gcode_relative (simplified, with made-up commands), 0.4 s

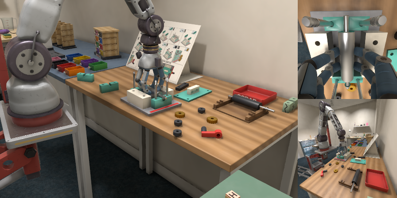R 721 -16 883, 0 0 -100, 99 13 0, 24, tips 19 -21 146, 18 19 146, -18 19 146, -18 -21 146. Base. Camera 182 -938 1279, 46 80 -38, 87 -50 0

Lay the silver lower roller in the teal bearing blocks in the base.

G91 G1 X-0.4 Y0.1 Z-5.2 A0.0 B0.0 C0.0 S9.4
M100 (index) 0.0 0.3 1.7
M100 (middle) 0.0 0.1 1.4
M100 (ring) 0.0 0.9 -1.2
